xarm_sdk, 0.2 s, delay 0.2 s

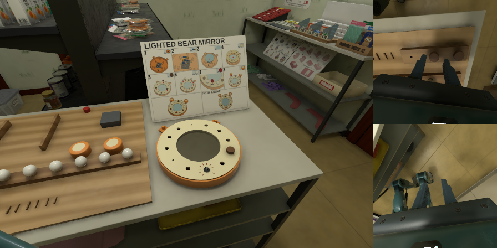R 316 -316 157, 0 0 -100, -6 -100 0, 30. L 121 604 63, 0 -1 -100, -24 97 -1, 39. Base. Head 17 39. Camera 111 25 449, 74 23 -63, 30 -96 0
right.set_servo_cartesian([316.3, -315.5, 157.4, 179.8, 0.2, -3.7])
right.set_gripper_position(232)
left.set_servo_cartesian([120.7, 604.2, 63.2, -179.4, 0.1, -165.9])
left.set_gripper_position(298)
base.move(0.0, 0.0, 0.0)
head.move(17.2, 39.1)

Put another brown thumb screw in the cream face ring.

left.set_servo_cartesian([120.1, 601.2, 42.6, -179.4, 0.0, -151.5])
left.set_gripper_position(236)
